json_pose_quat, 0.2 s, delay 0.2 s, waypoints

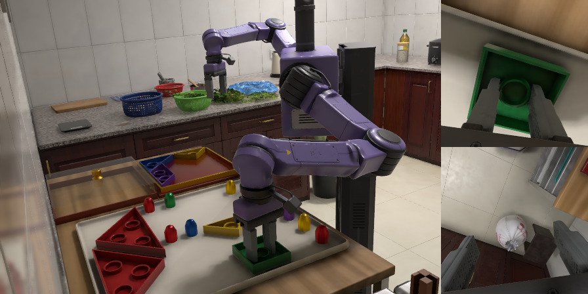R 400 -245 200, 0 0 -100, 36 93 0, 94. L 169 638 24, 0 0 -100, 74 68 0, 37. Base. Camera 94 1388 502, 18 -93 -31, -98 -16 -8
{"right": {"position": [0.400, -0.245, 0.200], "rotation": [0.000, 0.185, 0.983, 0.001], "gripper": 0.094}, "left": {"position": [0.169, 0.638, 0.024], "rotation": [0.000, -0.402, -0.916, 0.001], "gripper": 0.037}, "base": [0.000, 0.000, 0.000]}

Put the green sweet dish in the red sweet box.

{"right": {"position": [0.400, -0.246, 0.200], "rotation": [0.001, 0.184, 0.983, 0.001]}, "left": {"position": [0.213, 0.554, 0.074], "rotation": [0.002, -0.349, -0.937, 0.002], "gripper": 0.029}}
